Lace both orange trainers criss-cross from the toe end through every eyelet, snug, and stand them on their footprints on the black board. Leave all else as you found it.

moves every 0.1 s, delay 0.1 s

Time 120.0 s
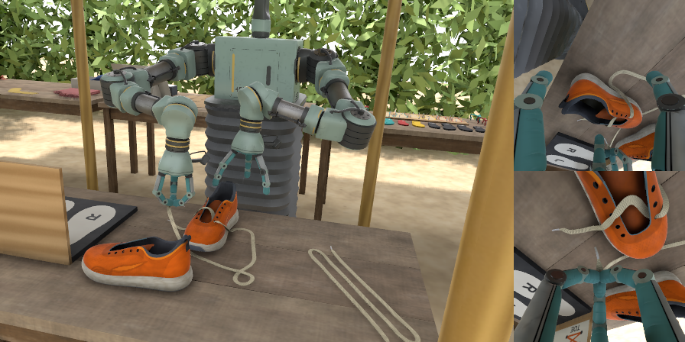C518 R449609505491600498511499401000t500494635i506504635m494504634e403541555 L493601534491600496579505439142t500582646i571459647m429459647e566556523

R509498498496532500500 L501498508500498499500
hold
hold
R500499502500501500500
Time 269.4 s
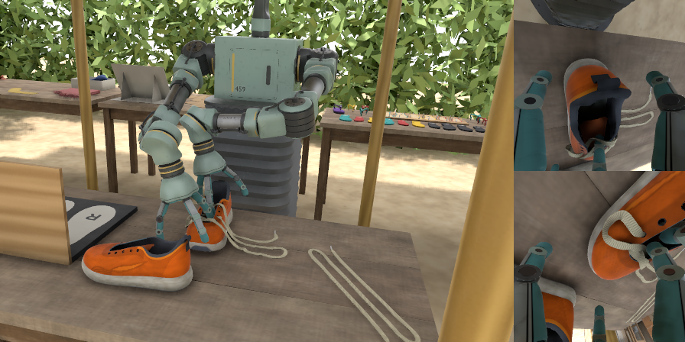C518 R462619491529596496596471502142t500418646i571541647m429541646e427576561 L476618535528596494590476536142t500582646i572459647m429459647e527551525

R504505500 L504506500
R504505501 L504506500
hold
hold
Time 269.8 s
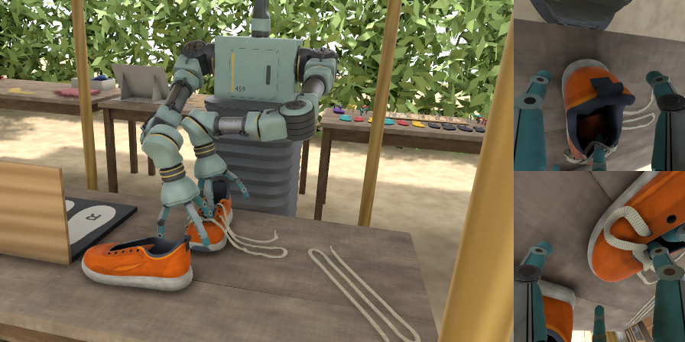C518 R463621490529595495596471503142t500418646i571541647m429541646e429576561 L477620535528596493590476536142t500582646i572459647m429459646e528553525

hold
Lm501501501
R501499501
Lm502501501
R501500501 L501500499
R501500502 L501500498
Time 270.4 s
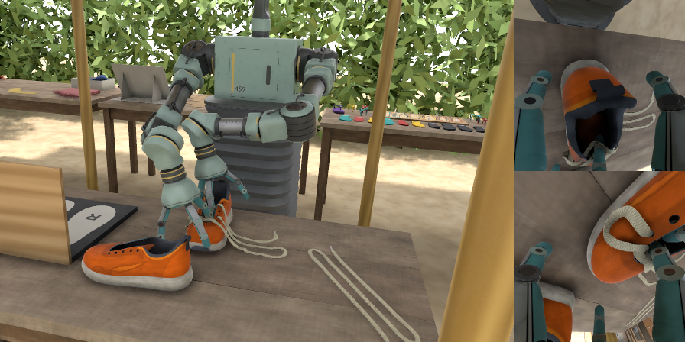C518 R463622490529596496596471502142t500418646i571541647m429541646e429576561 L477620535528596493590476536142t500582646i572459647m428459647e528553525

R501500503 L501501498
R501500503i500499500 L501501497m501501500
R501500503 L501501497
R501500503 L501501497
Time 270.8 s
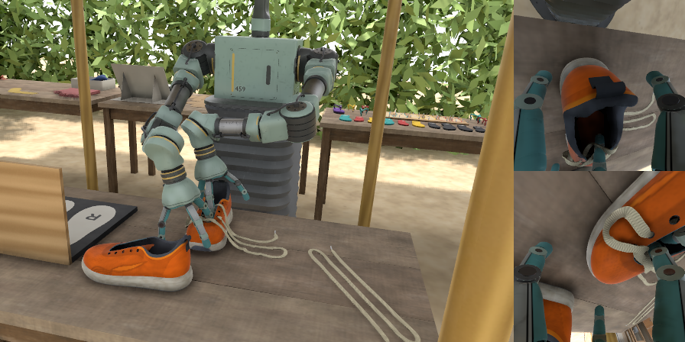C518 R464622491529595496596471502142t500418646i571541647m429541646e429577561 L477621534528596493590476536142t500582646i572459647m430460647e529554525

R502500505 L501500497
R502500506 L500500496m500499500
Ri502500499
R501499504 L500499498m499498500
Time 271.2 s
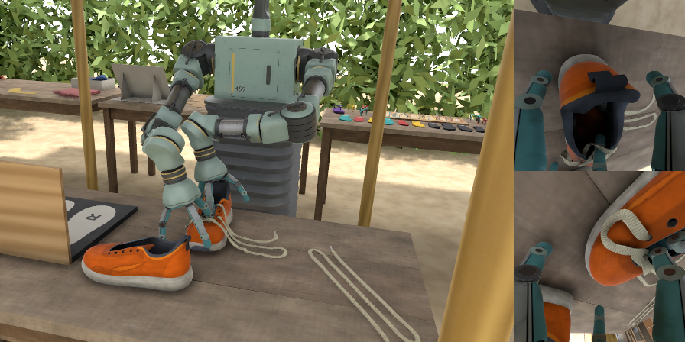C518 R464623491529595496596471502142t500418646i569541647m429541646e429578562 L477621533528596493590476537142t500582646i572459647m430461647e529554525

R500497503500500501500 L501497500m498497499
R500495502500500503500i505501498 L500496500501500502500m498496498
R499494502500500504500i507501498 L499495501501500503500m497495498
R499494503500499505500e505498497 L498495501501500505500
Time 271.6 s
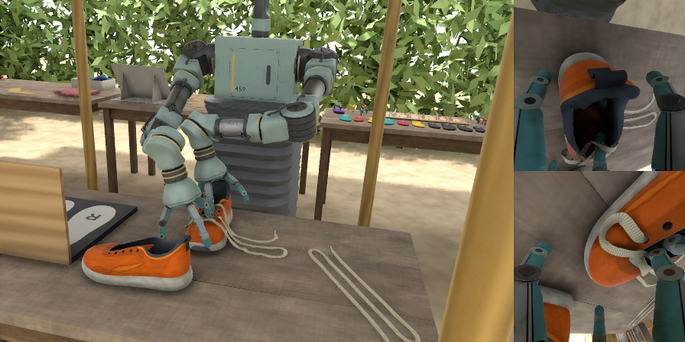C518 R464622492529596496596471502142t500418646i567541647m429541646e428578562 L477621532528596493590476537142t500581646i572459647m431462648e529554525

R498494503500499505500i508501497 L498496502501501505500m496494498
R498494504500499505500i508500497 L497496501501501505500m496493497
R497494503500499505500i509500497 L497496501501501505500m495493497
R497494503500499505500 L496496501501500505500m495493497
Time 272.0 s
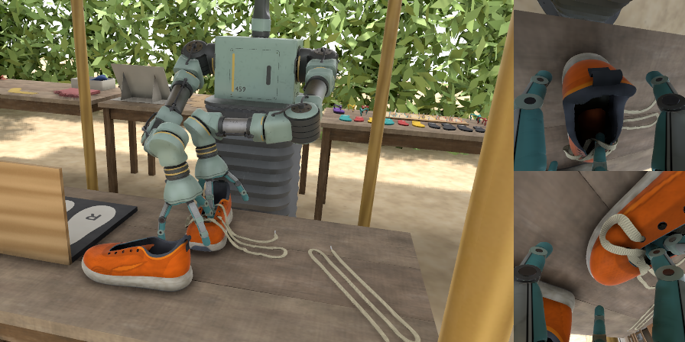C518 R463621492523597496597477502142t500418646i568541648m429541646e429577561 L476620533523597494591481536142t500581647i572459647m431462648e531554525

R497494503501499506500i510502496 L497495501501500506500m494492496
R497493503501500507500 L497494501501500507500
R498491504501500507500i510502495 L498493501501501507500m493492496
R498491504501500507500i511502495 L497493501501501507500e512509501
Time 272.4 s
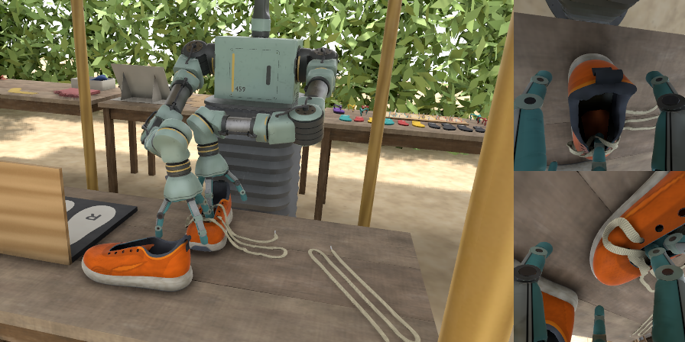C518 R461619493517599497599483502142t500418646i569540648m429541646e429576560 L475619533517598495592486536142t500581647i572459647m432460648e534555525

R499489504501499505500i511503495 L498490500m492492495
R499487503i512504495 L498488500500500504500m492493495
R500484503500499502500 L499485500
R500483503i512505494 L499484500500500502500m490493495
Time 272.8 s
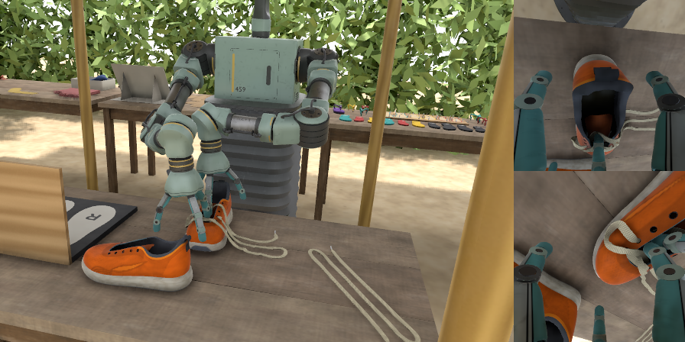C518 R460617493511599498599489501142t500418646i569538648m429541646e429574558 L474616534510599497593491536142t500581647i572459647m432459648e537556524

R501483503i512505494 L499484499m490494495
R501483503500499501500i513506494 L499483499m490494494
R500481504 L498481500m489494494
R498479505 L496479501
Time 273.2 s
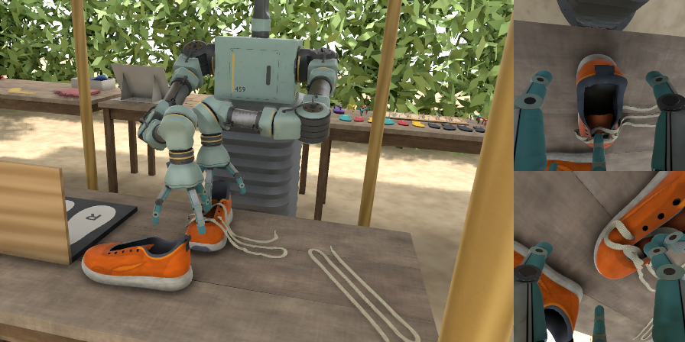C518 R460612493509600498600491501142t500418646i569539647m429541646e428571557 L474612534509600497593493536142t500581647i572459647m432459648e537553523

R496478506i513506493 L495478501m488493494
R496478506i513506493 L494479501m488493493
R497484505 L496484501m487493493e496492499
R500490504i514506492 L498490500
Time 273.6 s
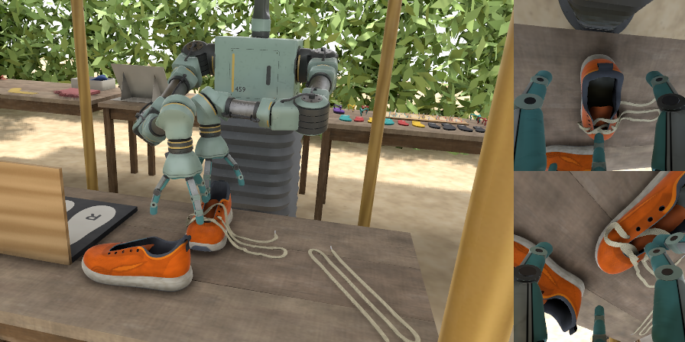C518 R458605494508600498600492501142t500418646i569540648m429541646e425568556 L472605535509600497593493536142t500581647i572459647m431460647e535547521

Ri515506492 Lm487492493
Lm487492493
Lm486492493
R502498502i515506492 Lm486492492
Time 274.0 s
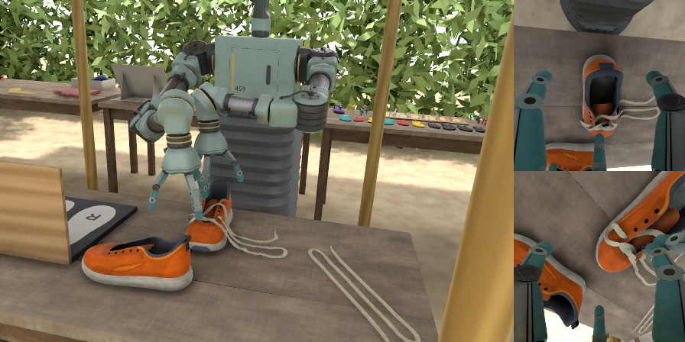C518 R458603494508600498600492501142t500418646i569541647m429541646e424566556 L472603536509600497593493536142t500581647i572459647m430460647e535546521

R501497500i516506492 L500497501
R501495497 L501495505m487491492
R500494495 L502494508m487491492
R501493494 L502494509
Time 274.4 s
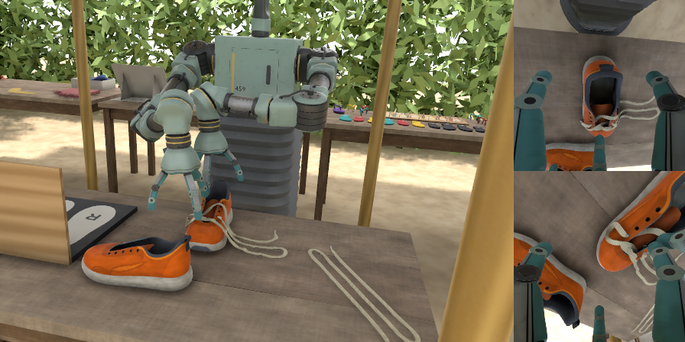C518 R458603493508600498600492501142t500418646i574542646m429541646e424566555 L472603537509600497593493536142t500581646i572459647m427458646e535545521

R501495496501500500500i510503494 L501495507
Re508498497 Lm494495496
R501497501i504501497 Lm497497498
Ri501501499 Lm499498499
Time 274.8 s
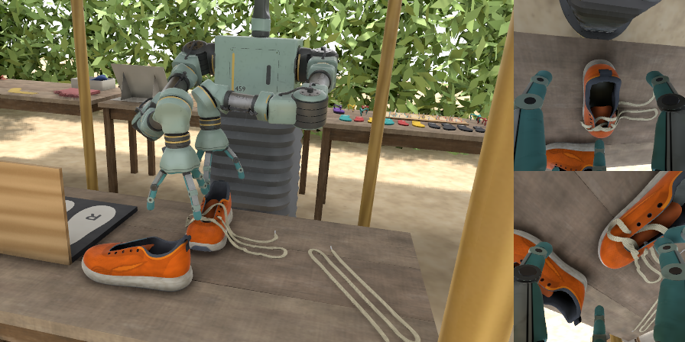C518 R458602492508600499600492501142t500418646i580543642m429541646e425564554 L472602539509600497593493536142t500582646i572459647m421454642e534544521

Ri499501500 Lm501499500
R500497502i498501501 L502498500500500501500t500496500i496502500m508504503
R495497505499499500500i496500502 L507497498500496502500t500488500i489506500m517510504
R489497509499498500500i493498503 L512497496501492503500t500489500m516510503
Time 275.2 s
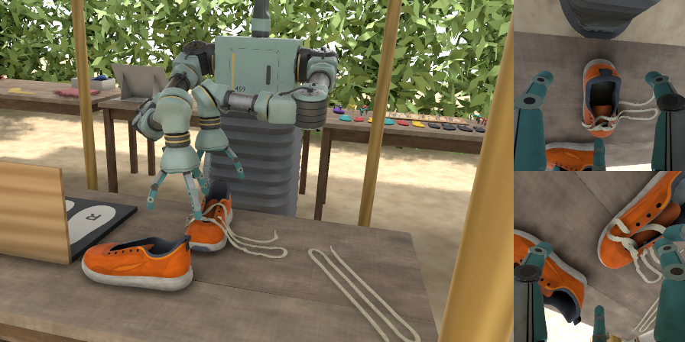C518 R458602492509600499600491502142t500418646i579544643m429541646e426564554 L472602538508600497593493536142t500579647i569461647m426456644e534544521

R484497513499497500500i493497503e476499507 L516496494502489504500t500491500i491505499m513508501
R484497514499497499500e474499508 L518495493502488505500t500495500i491505500m511507501
R483497515499497499500e475500509 L518495492502487505500t500496500i490506500m511507501
R484497515499497499500i499499501 L518495492502487505500t500496500i490506500m511507500
